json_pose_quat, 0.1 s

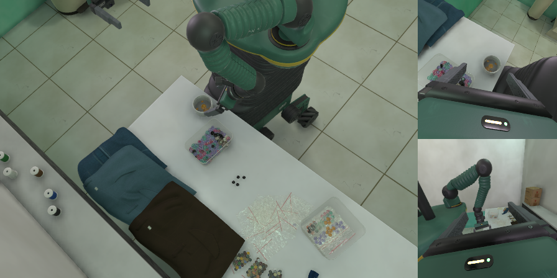R 402 -137 525, -16 98 -7, 98 17 11, 110. L 306 89 156, 26 -53 -81, -90 -43 0, 110. Camera 675 660 1367, -19 -35 -92, -76 65 -9
{"right": {"position": [0.402, -0.137, 0.525], "rotation": [0.495, -0.440, -0.584, -0.470], "gripper": 0.110}, "left": {"position": [0.306, 0.089, 0.156], "rotation": [0.164, 0.805, -0.507, 0.262], "gripper": 0.110}}

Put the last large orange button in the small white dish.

{"done": true}
